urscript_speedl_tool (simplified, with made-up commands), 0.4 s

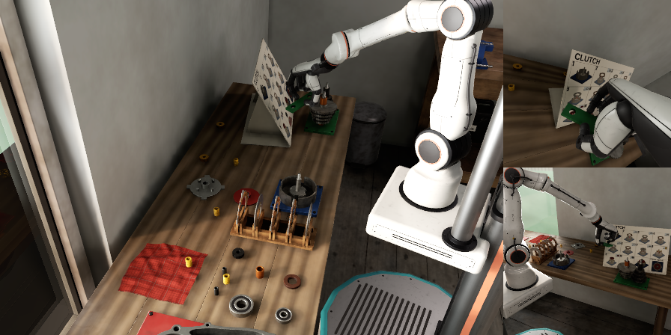R 190 823 1516, -3 100 -1, -64 -2 77, 15, tips 25 42 155, 24 92 157, 9 64 89, -15 61 80, -31 59 72. Base. Camera 1008, 1 59 81, 100 -1 0

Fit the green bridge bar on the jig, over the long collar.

speedl(in_tool([-0.140, 0.046, -0.005, 0.01, 0.01, -0.37]), a=5)
rq_move(255)
set_thumb([0.000, 0.000, 0.000])
set_index([0.000, 0.000, 0.000])
set_middle([0.000, 0.000, 0.000])
set_ring([0.000, 0.000, 0.000])
set_little([0.000, 0.000, 0.000])
set_base([0.000, 0.000, 0.000])
